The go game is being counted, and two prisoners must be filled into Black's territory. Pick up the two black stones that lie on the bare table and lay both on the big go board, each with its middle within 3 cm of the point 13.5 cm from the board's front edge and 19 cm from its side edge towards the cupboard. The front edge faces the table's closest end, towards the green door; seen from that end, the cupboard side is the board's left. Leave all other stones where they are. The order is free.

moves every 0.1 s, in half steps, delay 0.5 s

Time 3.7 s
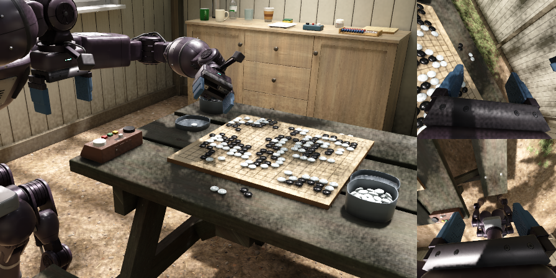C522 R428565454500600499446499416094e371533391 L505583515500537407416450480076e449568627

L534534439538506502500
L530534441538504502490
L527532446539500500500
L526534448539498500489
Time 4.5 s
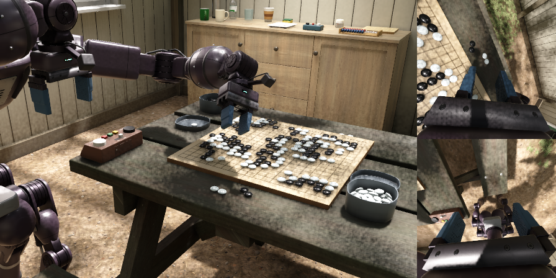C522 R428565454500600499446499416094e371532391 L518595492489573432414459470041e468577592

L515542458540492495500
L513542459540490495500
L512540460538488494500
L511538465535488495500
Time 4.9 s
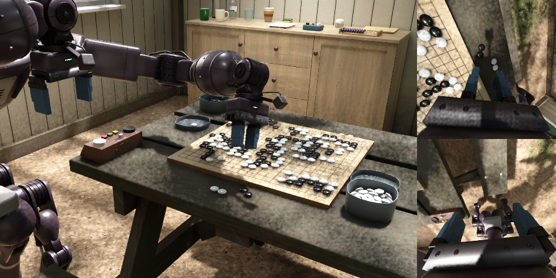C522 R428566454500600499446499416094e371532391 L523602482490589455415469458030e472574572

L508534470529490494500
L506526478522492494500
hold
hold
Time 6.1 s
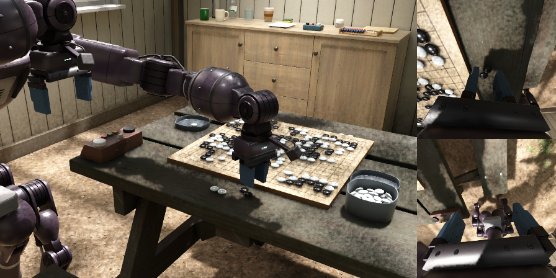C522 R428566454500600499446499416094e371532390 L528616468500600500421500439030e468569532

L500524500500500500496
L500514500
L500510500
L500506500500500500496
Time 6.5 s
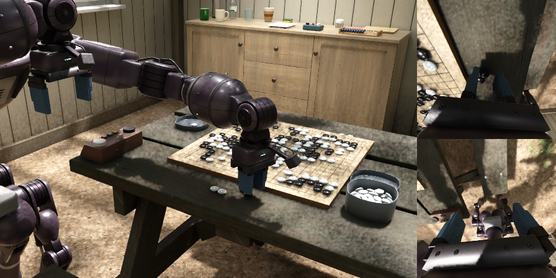C522 R428565454500600499446499416094e371532391 L527621467500600500421500439030e467571530

L500502500
L500502500500500500496
L500502500
hold
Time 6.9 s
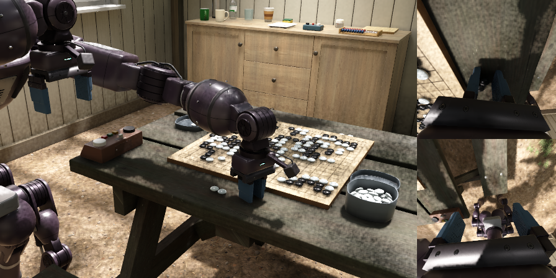C522 R428565454500600499446499416094e371532391 L527625467500600500421500439026e466573529

hold
L500496500500500500496
L500488500
L500476500
L500466500
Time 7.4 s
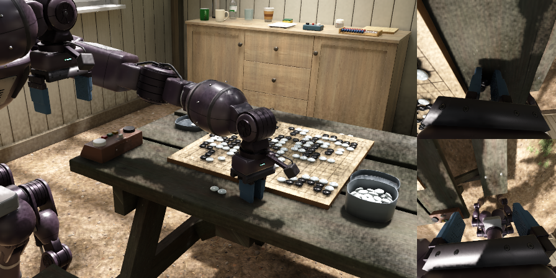C522 R428565454500600499446499416094e371532391 L527626467500600500421500439020e466573529

L500472500
L500488500
hold
hold
L501496503
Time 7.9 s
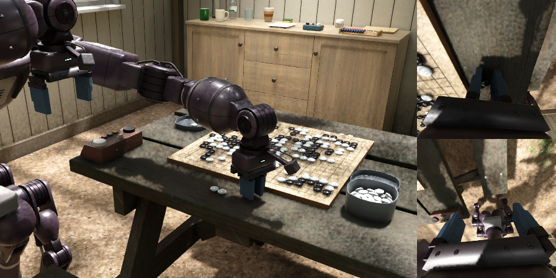C522 R428565454500600499446499416094e371532391 L527622467500600500421500439020e467573529

L502486520e509490524
L505478540e516488551
L509476572e526494587
L511482597e526502610
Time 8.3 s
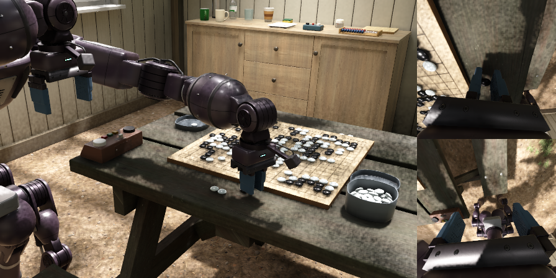C522 R428566454500600499446499416094e371532391 L527620467500600500421500439020e467571530

L514492615e522502622
L512494618
L510494617
L510498617
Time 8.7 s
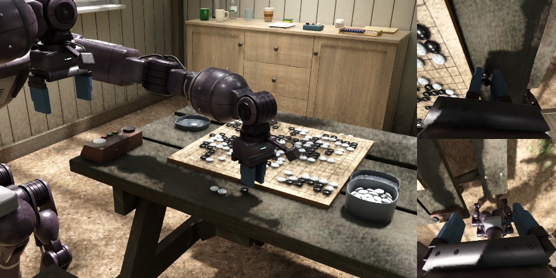C522 R428565454500600499446499416094e371532391 L527617472501600500421501439020e469570535

L513502616
L513500616
L513496616e484480590
L512498618
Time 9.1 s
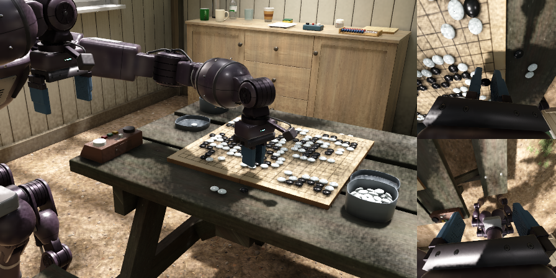C522 R428565454500600499446499416094e371532391 L530615495500600500421500439020e473570558

L512500618
L510502613
L510510601501500498500
L508518581
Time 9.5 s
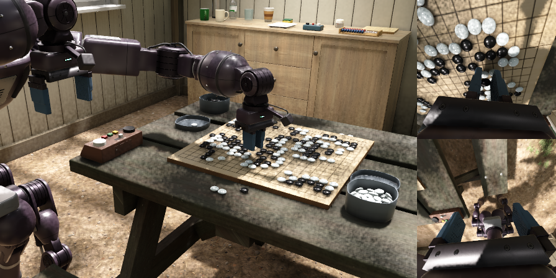C522 R428565454500600499446499416094e371532391 L532615519500600500421500439020e472569579

L506528550
L504530521
L501524503
R500500500 L500514500
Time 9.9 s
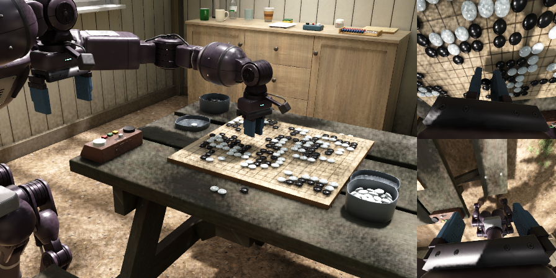C522 R428566454500600499446499416094e371532391 L535615543499600500421499439020e468565596

L500506500
hold
hold
hold
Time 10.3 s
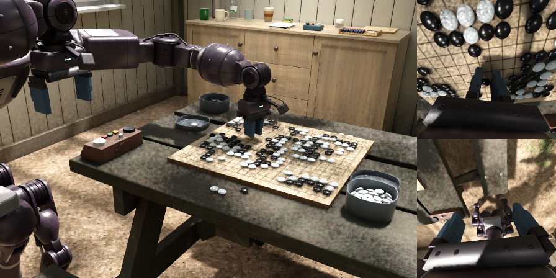C522 R428566454500600499446499416094e371532391 L536621552500600500421500439020e465565602

L498502499
L497506501500500500510
hold
hold
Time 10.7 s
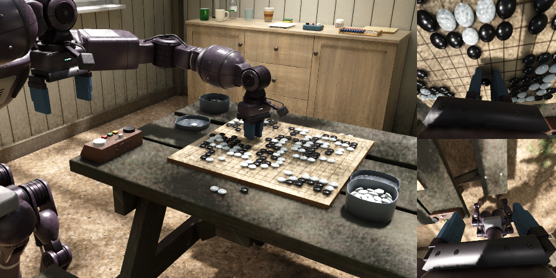C522 R428565454500600499446499416094e371532391 L536622552500600500421500439020e465566602

hold
hold
L500492500
L499480497
L499462486e503480495
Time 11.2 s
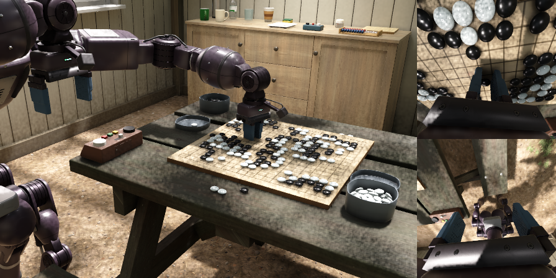C522 R428566454500600499446499416094e371532391 L535623552500600500421500439025e465566602

L496450467
L491446439
L486450413
L487460392
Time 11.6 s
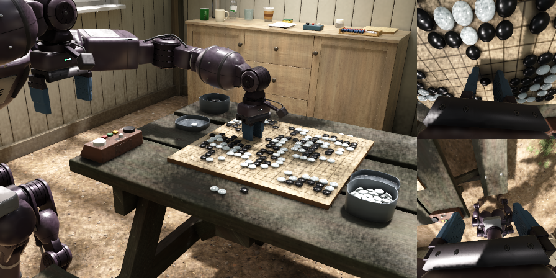C522 R428566454500600499446499416094e371532391 L535623552500600500421500439030e465566602

L483468386
L483478383
L483486383499500502500
L484496381e516506410
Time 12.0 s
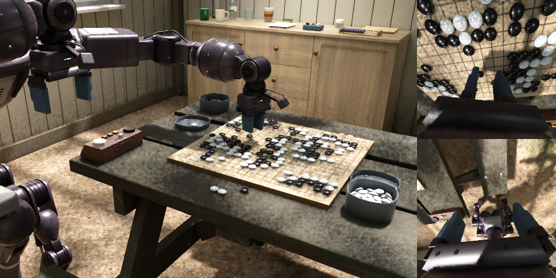C522 R427565454500600499446499416094e371532391 L534613545500600500421500439030e467562599

L483504383e512504408
L483510383
L483518383
L483530386
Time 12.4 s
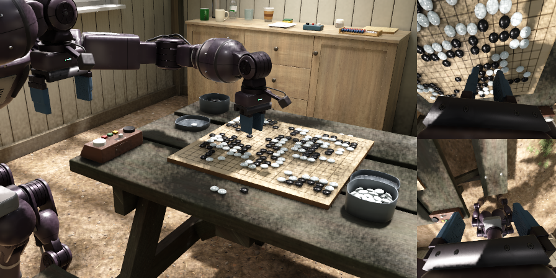C522 R428565454500600499446499416094e371532391 L531606523500600500421500439030e471564585

L485538391500500500500
L488542414
L491538437
L497524470
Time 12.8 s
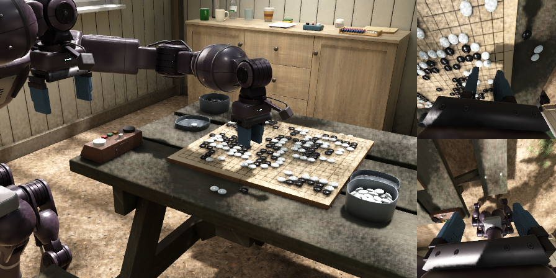C522 R428565454500600499446499416094e371532391 L528606498500600500421500439030e473566566

L499508490
hold
hold
hold
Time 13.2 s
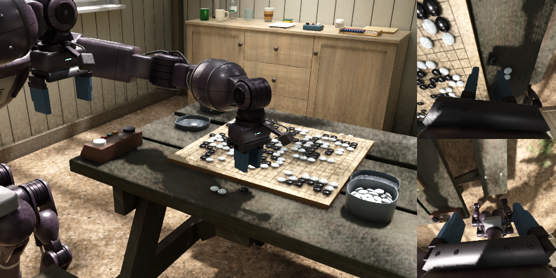C522 R428566454500600499446499416094e371532391 L524613477500600500421500439030e471569545

L500500500
L501506498
L506516494
L506528494
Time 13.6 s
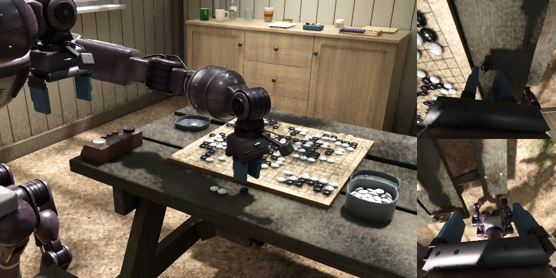C522 R428565454500600499446499416094e371532391 L524616473500600500421500439030e470571541

L505538496
L502538501
L500530500
L500520500500500500496
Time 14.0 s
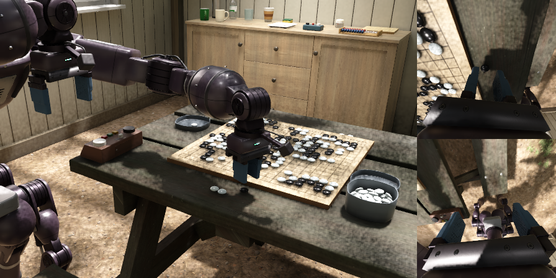C522 R428565454500600499446499416094e371532391 L524616473500600500421500439030e470571541

L500512500
L500506500
L500502500500500500496
hold
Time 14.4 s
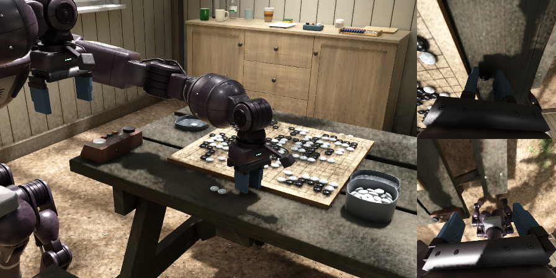C522 R428566454500600499446499416094e371532391 L525623472500600500421500439030e469574538

L500502500500500500496
hold
L500502500500500500496
hold
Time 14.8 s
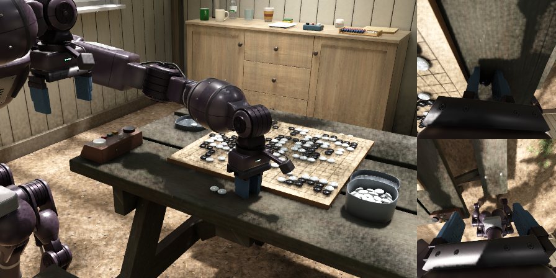C522 R428565454500600499446499416094e371532391 L525626472500600500421500439026e469575538

L500502500500500500496
L500500500
L500492500
L500482500
L500470500
L500466500e506478506
L500478500
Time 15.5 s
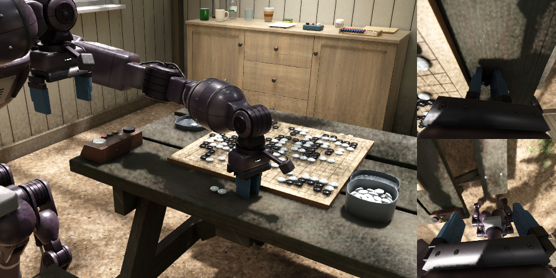C522 R428566454500600499446499416094e371532391 L525626472500600500421500439020e469575538

hold
hold
hold
L503488518500502500500
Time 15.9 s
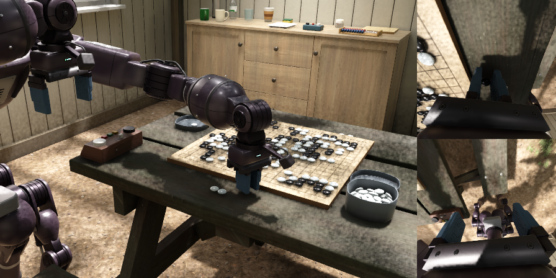C522 R428565454500600499446499416094e371532391 L525622472500600500421500439020e469574538

L507480543500506500500
L513480577500510500500
L514488599500514500500
L516494611500514500500
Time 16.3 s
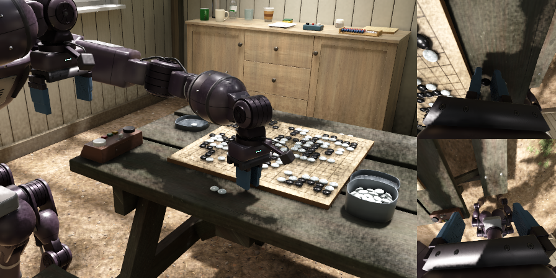C522 R428566454500600499446499416094e371532391 L525620472500600500421500439020e470572539

L517496617500514500500
L517498617500514500500e500488602
L517500617500514500500e494484596
L516500616500514500500e490484592
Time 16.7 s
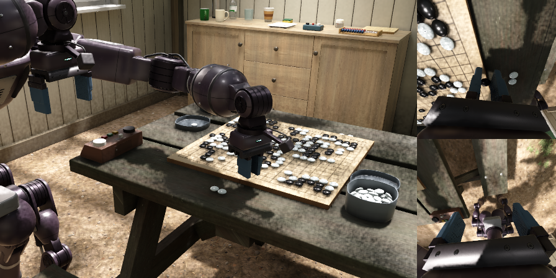C522 R428565454500600499446499416094e371532391 L527617483500600500418500443020e472571548

L516498616500514500500e486484587
L517500617500512500500e483484580
L518502612500510500500e481484572
L516510600e481486561
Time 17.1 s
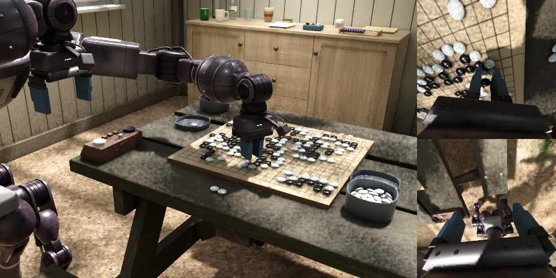C522 R428565454500600499446499416094e371532391 L530616506500600500412500452020e473570569

L511518580
L507528548
L505528519
L501524503
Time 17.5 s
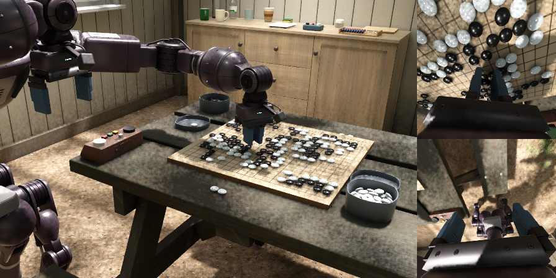C522 R428565454500600499446499416094e371532391 L533617530500600500408500460020e470567588

L500516500
hold
hold
hold
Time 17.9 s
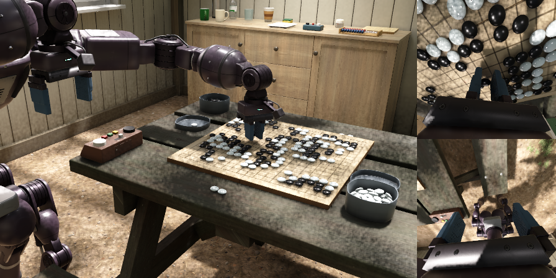C522 R428566454500600499446499416094e371532391 L536621544500600500408500462020e467565597

L500500500500500500510
hold
hold
hold
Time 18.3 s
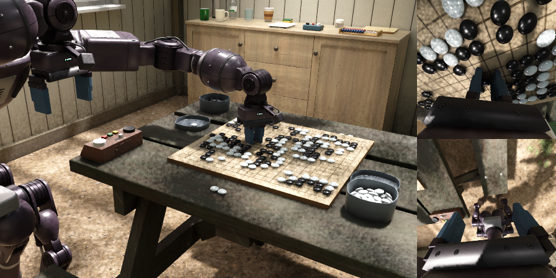C522 R428565454500600499446499416094e371532391 L536623544500600500408500462020e467567597

L500498500
L500488500
L499474502
L497454505
L494440510
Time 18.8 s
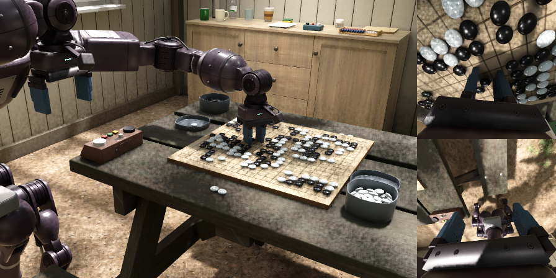C522 R428566454500600499446499416094e371532391 L536623544500600500408500462030e467567597

L492430518
L489430526
L488442528
L489458523
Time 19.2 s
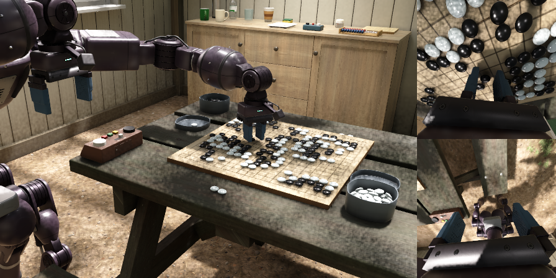C522 R428566454500600499446499416094e371532391 L535620545500600500408500462030e467566598

L495478513
hold
hold
hold
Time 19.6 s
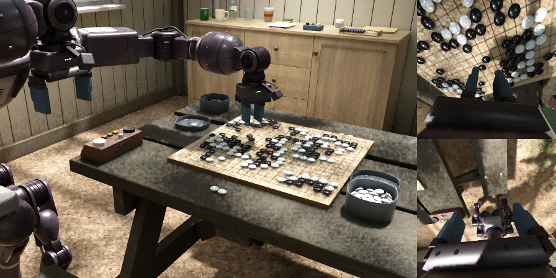C522 R428565454500600499446499416094e371532391 L534606549500600500408500461030e466560602

hold
hold
hold
hold
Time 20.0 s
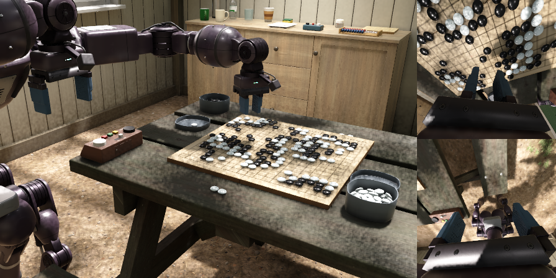C522 R428566454500600499446499416094e371532391 L533602551500600500408500461030e464557605

hold
hold
hold
hold
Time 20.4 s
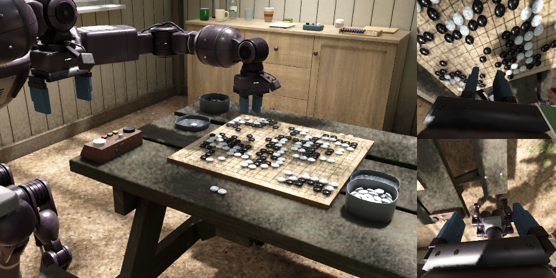C522 R428565454500600499446499416094e371532391 L533602551500600500408500461030e464557605

hold
hold
